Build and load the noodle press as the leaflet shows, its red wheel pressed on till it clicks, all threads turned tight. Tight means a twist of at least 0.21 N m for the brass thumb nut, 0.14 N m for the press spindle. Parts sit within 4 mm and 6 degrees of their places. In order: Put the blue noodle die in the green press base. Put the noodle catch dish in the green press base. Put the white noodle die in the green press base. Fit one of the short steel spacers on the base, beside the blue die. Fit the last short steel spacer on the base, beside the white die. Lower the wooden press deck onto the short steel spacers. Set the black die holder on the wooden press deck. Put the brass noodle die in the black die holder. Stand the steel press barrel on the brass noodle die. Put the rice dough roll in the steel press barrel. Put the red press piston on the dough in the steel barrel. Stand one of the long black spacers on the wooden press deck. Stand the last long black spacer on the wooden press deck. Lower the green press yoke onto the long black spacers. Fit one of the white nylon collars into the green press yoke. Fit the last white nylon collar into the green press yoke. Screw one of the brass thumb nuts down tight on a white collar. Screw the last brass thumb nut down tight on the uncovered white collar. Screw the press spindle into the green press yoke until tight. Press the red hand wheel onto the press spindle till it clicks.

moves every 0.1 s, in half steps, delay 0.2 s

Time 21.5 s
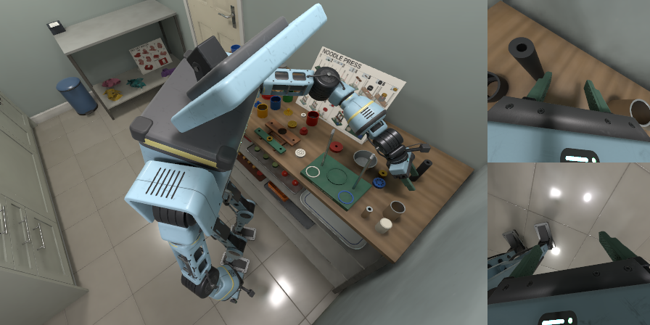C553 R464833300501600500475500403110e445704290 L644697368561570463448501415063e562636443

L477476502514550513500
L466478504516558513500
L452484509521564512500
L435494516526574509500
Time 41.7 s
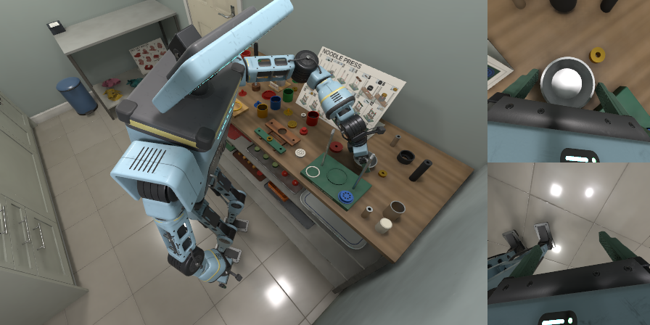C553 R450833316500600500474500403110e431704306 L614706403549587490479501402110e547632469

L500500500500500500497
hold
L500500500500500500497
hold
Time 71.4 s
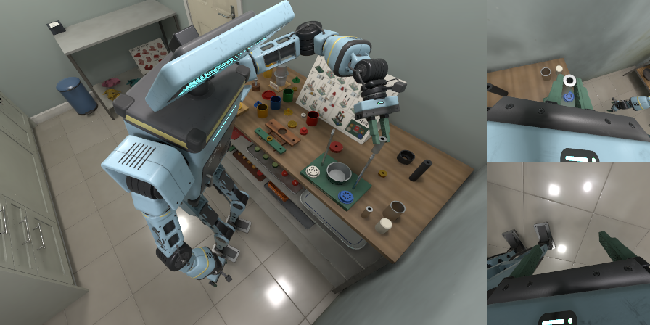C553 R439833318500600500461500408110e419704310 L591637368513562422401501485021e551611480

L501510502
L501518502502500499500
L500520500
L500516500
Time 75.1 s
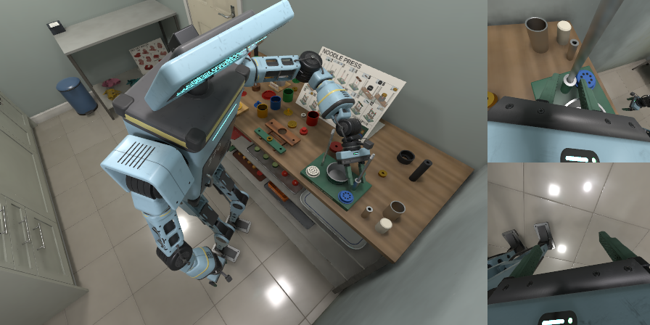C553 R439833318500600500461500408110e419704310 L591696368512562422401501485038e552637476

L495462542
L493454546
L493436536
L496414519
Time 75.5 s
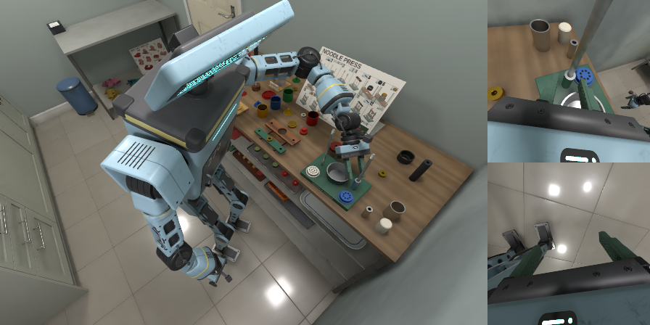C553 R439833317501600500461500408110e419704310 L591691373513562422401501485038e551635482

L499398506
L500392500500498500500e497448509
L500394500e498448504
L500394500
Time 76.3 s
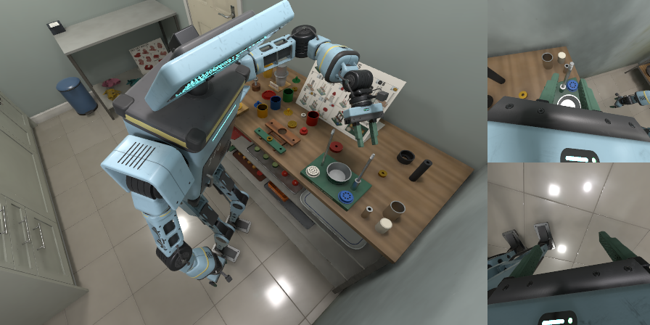C553 R439833317501600500461500408110e419704310 L590650378514562423402500482038e548616490

L512488460502456503500
L512504460502452503500
L512516458502450503500e518488439
L511526456502448503500e526514429
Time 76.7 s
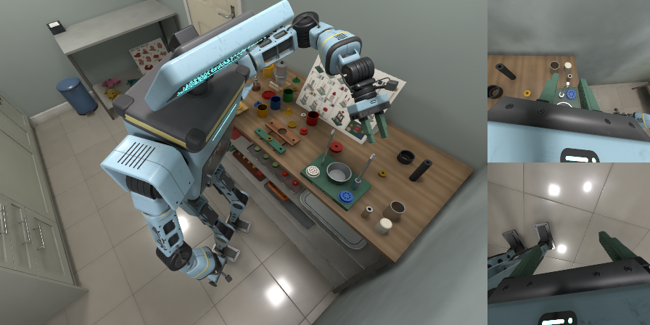C553 R439833318500600500461500408110e419704310 L591639371532564430409500458038e548603483

L513534452501442504500e524508408
L514536446502434503500e517496381
L513540445502428503500e509496358
L509544443503426505500
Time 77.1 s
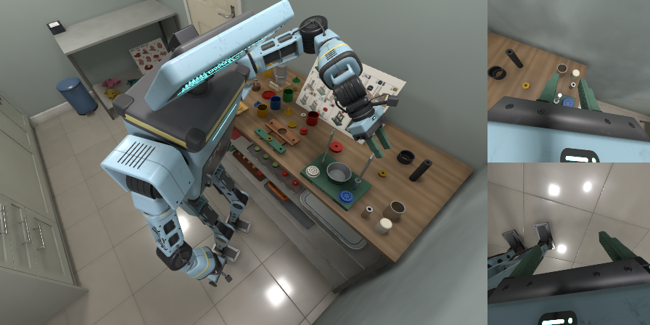C553 R439833317500600500461500408110e419704310 L594644362555566449433498426038e553602466

L507552447503428505500
L506566449503430505500
L503584459502442503500
L499596471501460502500
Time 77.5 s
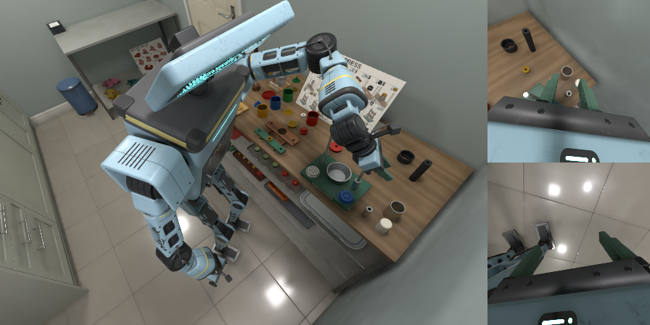C553 R439833317501600500461500408110e419704310 L596654349571569485481499402038e552604434

L500600486501478502500
L499602496501490502500
L500586500
L500564500
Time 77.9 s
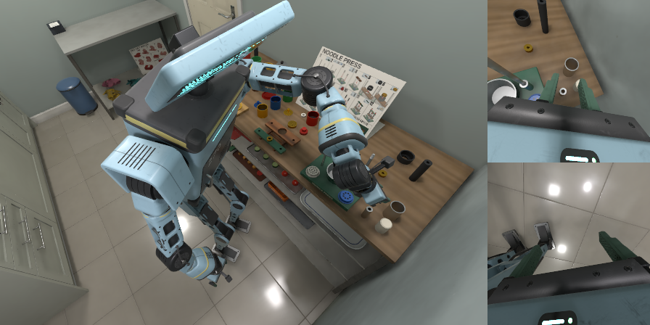C553 R439833317500600500461500408110e419704310 L597674342570570509513500401038e546618412

L500536500
hold
L500504500500500500500
L500500500
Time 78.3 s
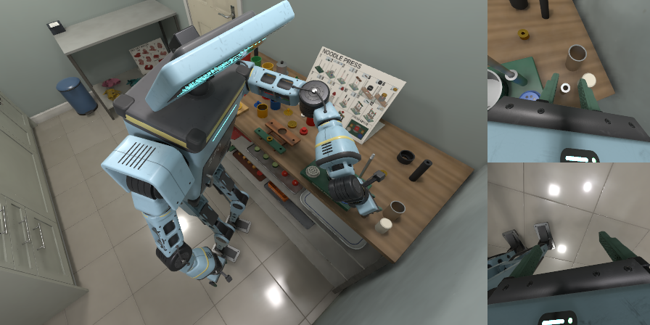C553 R439833317500600500461500408110e419704310 L597688342570571510515500401038e545627409

hold
L500512500
L500530500
L499542498e493520490
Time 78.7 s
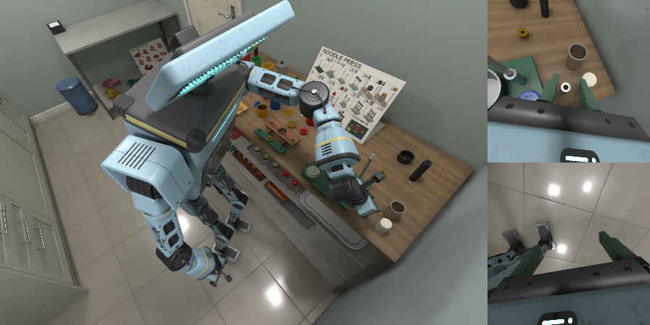C553 R439833317500600500461500408110e419704310 L597688342570571510515500401038e545627409

L499542498e492520491
L500540500e493522493
L500534500
L498524501
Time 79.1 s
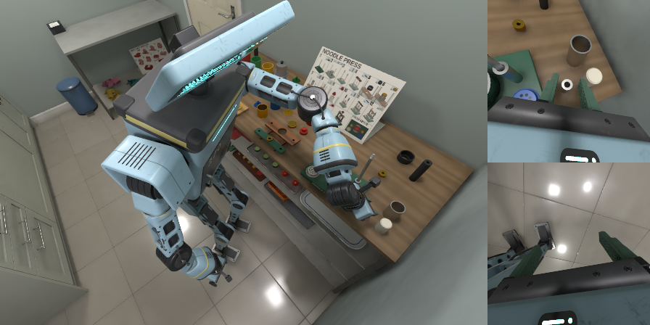C553 R439833317500600500461500408110e419704310 L597696342570571510515500401038e544631407

L500508500
hold
hold
L500500500500500500495
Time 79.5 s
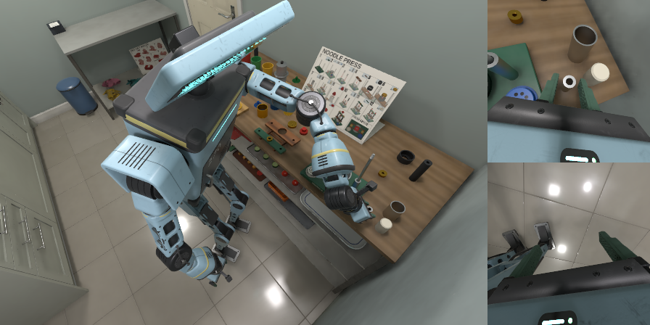C553 R439833318500600500461500408110e419704310 L597701342570571510515500401038e543634406

hold
L500500500500500500495
hold
L500500500500500500495
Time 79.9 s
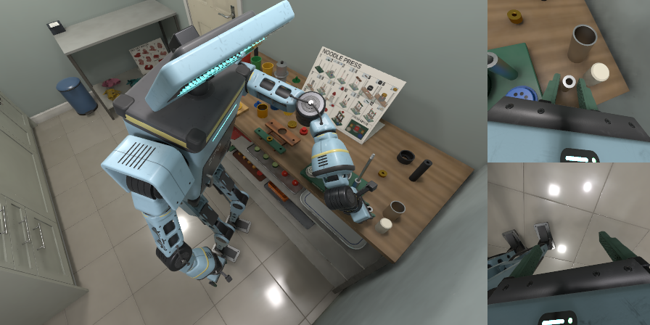C553 R439833317500600500461500408110e419704310 L597701342570571510515500401033e543634406

hold
L500500500500500500495
hold
hold
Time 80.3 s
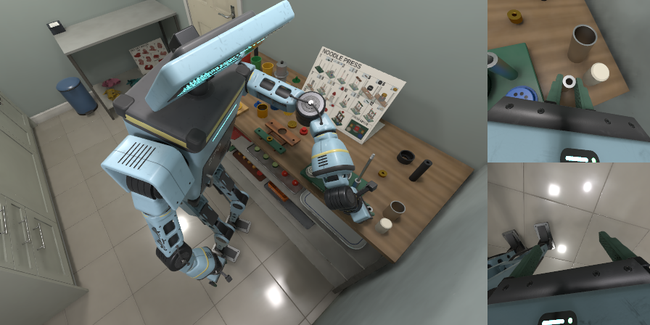C553 R439833317500600500461500408110e419704310 L597701342570571510515500401023e543634406

L498484501
L498458501500500500495
L498432504
L491422508
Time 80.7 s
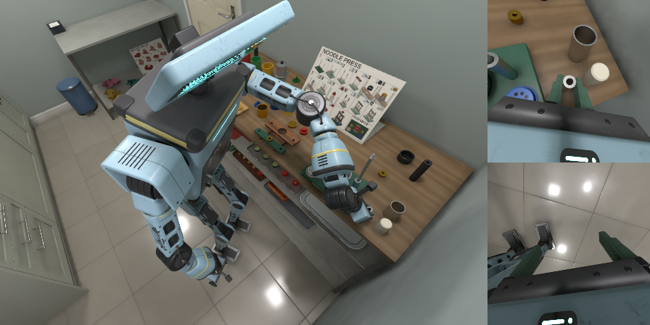C553 R439833318500600500461500408110e419704310 L596700342570571510515500401022e543633407

L483416517
L472410527
L468408532
L465408534
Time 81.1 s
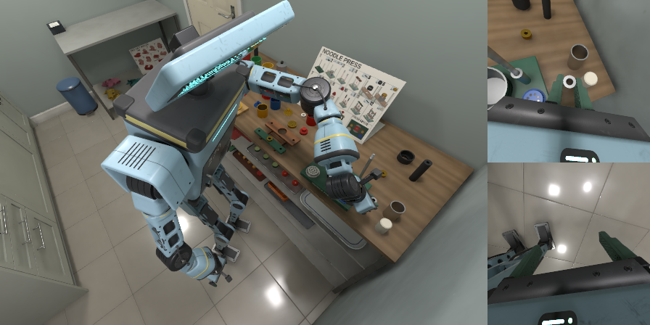C553 R439833317501600500461500408110e419704310 L594684344570571510514500401022e547623412

L464408532e505434538
L466408531e501436536
L467412533e498442536
L468416532
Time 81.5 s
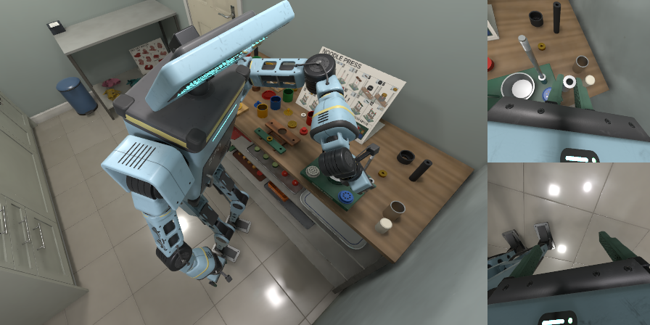C553 R439833317500600500461500408110e419704310 L587664351570571510514500401022e549608421

L474426525
L481450518
L490470510
L496488505
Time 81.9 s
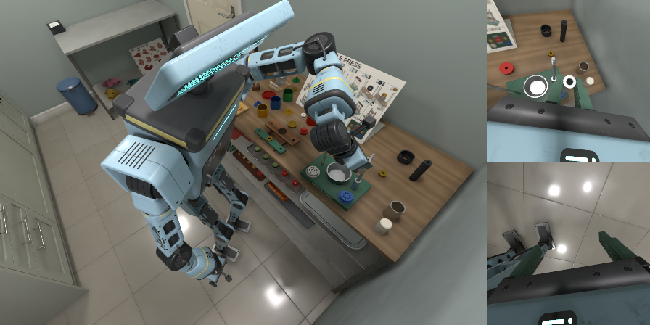C553 R439833317500600500461500408110e419704310 L580646358570571510515500401021e549597429

hold
hold
B500500501
B499501509
B498502523
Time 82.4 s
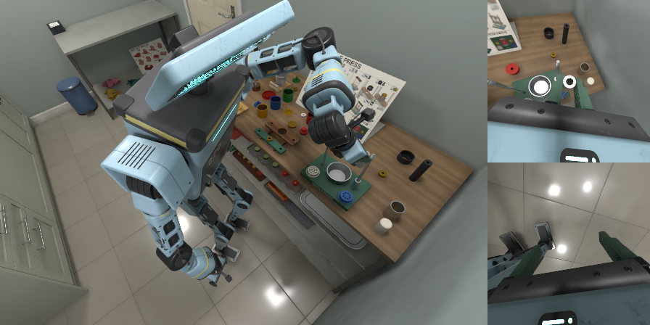C553 R439833317500600500461500408110e419704310 L578642360570571510515500401021e548595430

B496503539
B495504552
B494504561
B493504566
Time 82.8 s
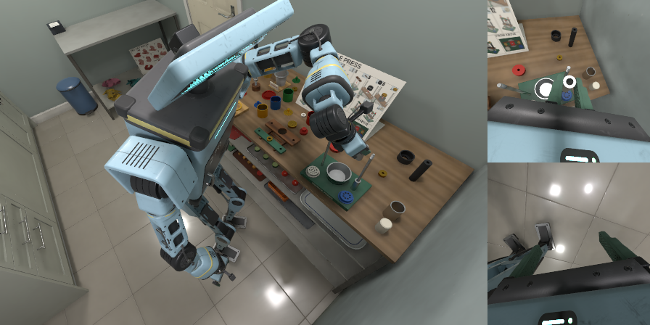C553 R444833318500600500468500405110e424704310 L580642370569571515521500402021e545595438

B493505569
B493505568
B494505562
B495504554
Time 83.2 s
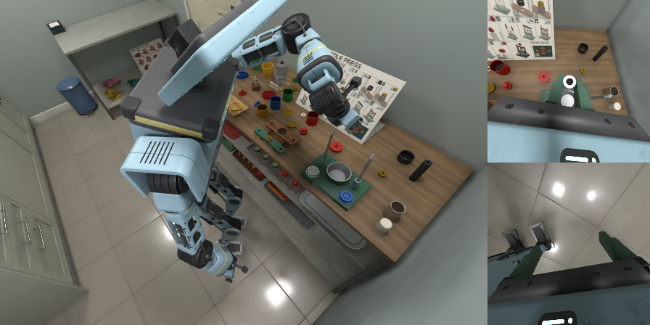C553 R458833324500600500487500401110e440704311 L581642401565571528540500408021e533595461

B496503542
B497502528
B499501513
hold
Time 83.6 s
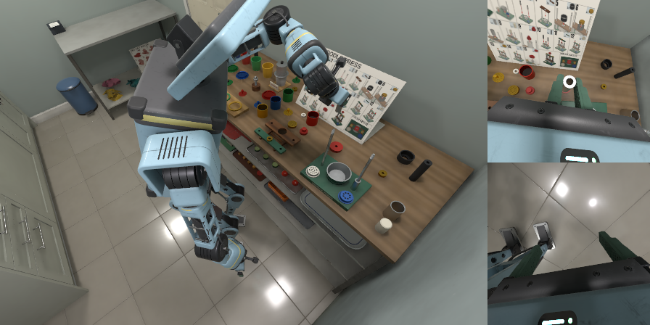C553 R468833330500600500504500400110e453704315 L577642427559571539555500417021e520595478

hold
hold
hold
hold
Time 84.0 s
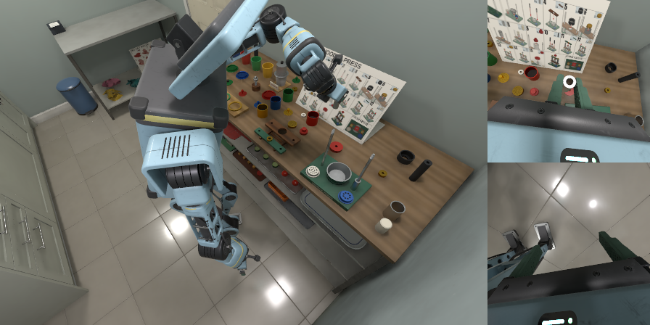C553 R470833331500600500506500400110e455704316 L576642430558571540557500418021e518595480

L495490475500524500500
L490480446500548500500
L485474433500558500500
L483476429500564500500
